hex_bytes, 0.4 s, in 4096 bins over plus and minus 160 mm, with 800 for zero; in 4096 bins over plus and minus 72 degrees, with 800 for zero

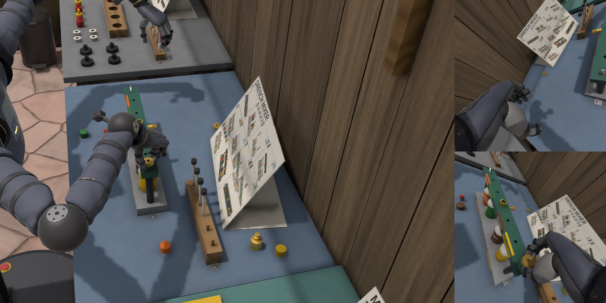R -169 937 1064, -2 100 3, 54 -1 84, 22, tips 16 26 124, 24 64 126, 6 63 125, -10 43 56, -22 42 51. L -214 876 1636, -1 100 0, -92 -1 39, 58, tips 15 -10 124, 21 -83 126, 4 -83 126, -13 -83 122, -27 -85 109. Base. Camera 1129, 3 64 77, 100 -5 0

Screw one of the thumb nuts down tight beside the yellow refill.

7FF7FB84B7F07FEA63EE4800800800800800800800800800800800800800800800800800800800800800645800800800800800800800800800800800800800800800800800800
